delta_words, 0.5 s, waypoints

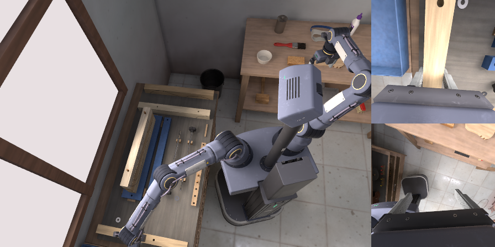R 600 1116 859, 0 100 0, 98 0 20, 110. L -366 1427 63, 0 100 0, 19 0 98, 44. Base. Camera 1517, -8 89 45, 100 9 0

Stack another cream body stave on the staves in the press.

R away 1 tipaway 0 L left 11 up 157 away 125 cw 23 close 10 B500500500
